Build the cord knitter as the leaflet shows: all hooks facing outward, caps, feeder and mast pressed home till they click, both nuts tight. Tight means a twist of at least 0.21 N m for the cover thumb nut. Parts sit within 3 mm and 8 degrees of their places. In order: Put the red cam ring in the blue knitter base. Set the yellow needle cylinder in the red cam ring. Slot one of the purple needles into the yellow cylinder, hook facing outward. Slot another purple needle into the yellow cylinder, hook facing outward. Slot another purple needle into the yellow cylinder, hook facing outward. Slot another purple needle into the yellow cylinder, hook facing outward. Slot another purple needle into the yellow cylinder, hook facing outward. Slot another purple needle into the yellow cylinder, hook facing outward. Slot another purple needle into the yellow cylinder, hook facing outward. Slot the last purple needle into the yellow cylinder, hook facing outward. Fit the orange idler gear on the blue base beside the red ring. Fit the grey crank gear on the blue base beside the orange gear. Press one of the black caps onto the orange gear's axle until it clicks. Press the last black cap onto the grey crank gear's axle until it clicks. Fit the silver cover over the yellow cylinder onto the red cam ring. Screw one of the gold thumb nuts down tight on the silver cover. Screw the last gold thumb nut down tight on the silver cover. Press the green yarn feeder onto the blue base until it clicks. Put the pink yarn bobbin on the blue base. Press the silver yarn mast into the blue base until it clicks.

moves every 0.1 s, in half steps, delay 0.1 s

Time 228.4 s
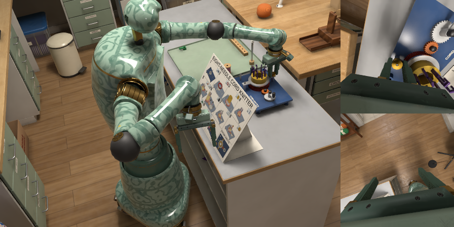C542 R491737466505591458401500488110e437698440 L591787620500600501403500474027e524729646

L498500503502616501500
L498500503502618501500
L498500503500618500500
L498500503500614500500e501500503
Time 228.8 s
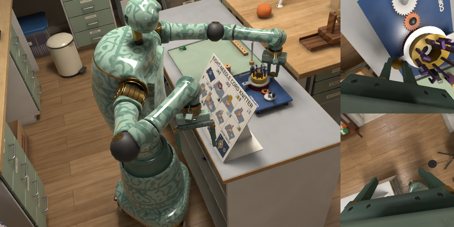C542 R491737466505591458401500488110e437698440 L591787620500600501419499559027e524731646

L500500504500616500500
L500500504500616500500
L501500503500614500500
L501500503500614500500
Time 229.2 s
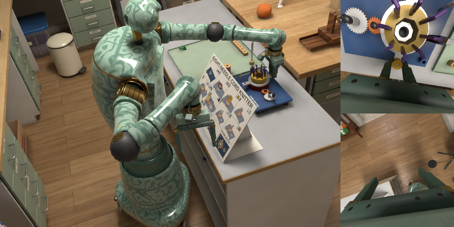C542 R491737466505591458401500488110e437698440 L591787621500600501496499600027e524731646

L501500503500616500500
L501500503500608500500
L501500503500568500500
L499500502500522500500
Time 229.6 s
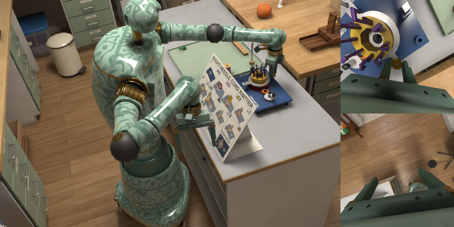C542 R491737466505591458401500488110e437698440 L591787621500600501564500577027e523732645

hold
hold
L499500502500500500510
L499500502500500500508
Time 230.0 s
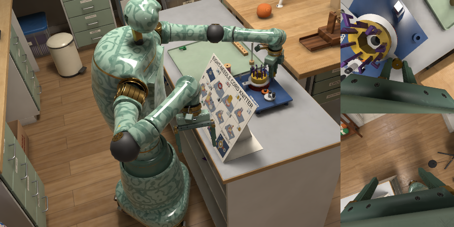C542 R491737466505591458401500488110e437698440 L591787621500600501565500576031e523732645

hold
L500500500
L500500500501492498500
L500500500501450498500e500494507
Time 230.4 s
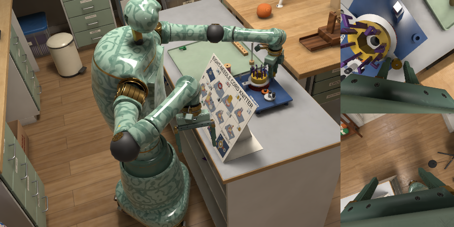C542 R491737466505591458401500488110e437698440 L591787621500600501563499578035e523732646

L500500500500406500500
L500500500500388500500
L499500497500384500500
L500500500501382498500
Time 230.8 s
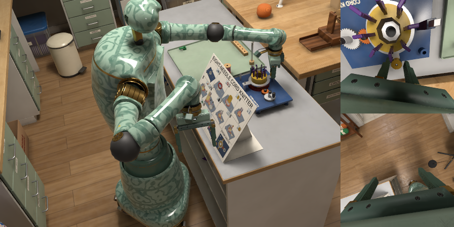C542 R491737466505591458401500488110e437698440 L591787621499600501488499599035e524731646

L500498500501384498500
L500498500500384500500
L498498499500384500500e499490502
L498498499500384500500
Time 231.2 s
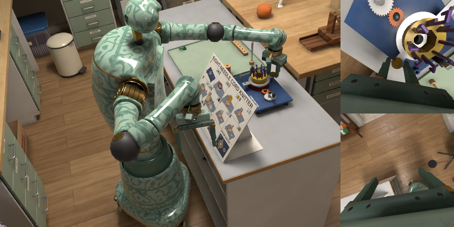C542 R491737466505591458401500488110e437698440 L591787621499600502415499553037e524730646

L499498497498384499500
L499498490498384499500
L498498483498382499500
L499496481497382498500
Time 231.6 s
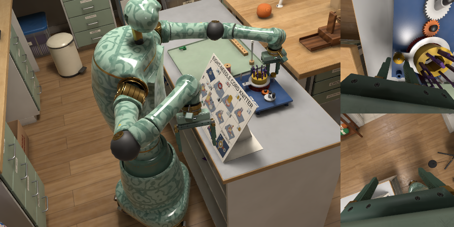C542 R491736467505590458401500487110e437698440 L591787624499600503406500467035e524729647

L502496480497384498500e502488497
L503498479497382498500e504486493
L503498479497380498500e499492495
L502496480495382497500e501494498
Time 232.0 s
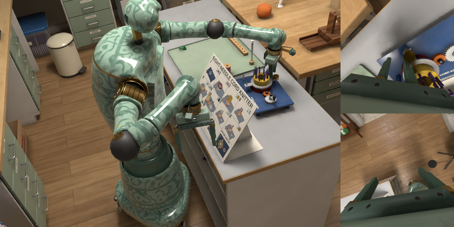C542 R491736467505590458401500488110e437698440 L591787623499600503466503406033e524727647

L503498483495382497500e500494500
L504498486495382497500e501494503
L505498491497382498500e502492501
L503498490498382499500
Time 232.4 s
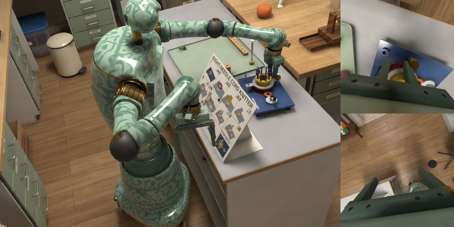C542 R491736466505590458401500488110e436698440 L591787622499600502553502415034e524726647

L502498492499384497500
L504498493498384496500
L504498493497390498500
L501498498498434499500
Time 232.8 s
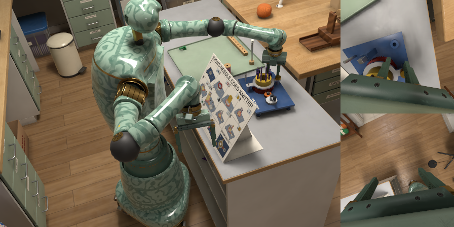C542 R491737466505591458401500488110e436698440 L592787622499600501599501486036e525725647

L499498495498478499500
hold
hold
L498498492498500499478
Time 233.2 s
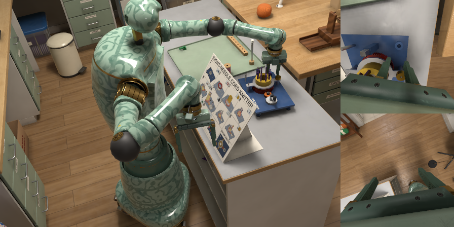C542 R491737466505591458401500488110e436698440 L591787621500600501600500496035e525724647

hold
hold
hold
L500500500500508500500
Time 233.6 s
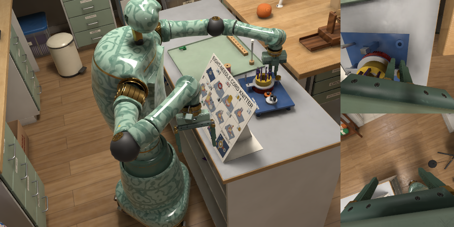C542 R491737466505591458401500488110e437698440 L591787621500600501600500496013e525724648

L500500500500548500500
L500500500500590500500
L500500500500610500500
L498498499500612500500e500500496
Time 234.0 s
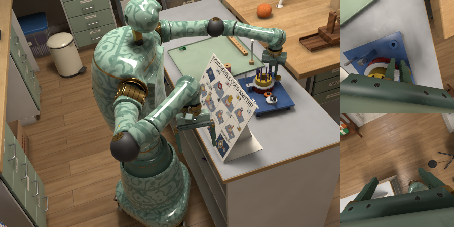C542 R491737466505591458401500488110e437698440 L592787621500600501581501442013e524726647

L498498499500610500500
L499498502500612500500
L499500502500612500500
L498500499500612500500
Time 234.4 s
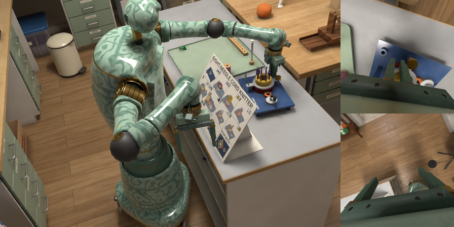C542 R491737466505591458401500488110e437698440 L591787621499600500510500401013e524727647

L498498499500612500500
L498498499500612500500
L499500502502612501500
L500500500500612500500e501500498
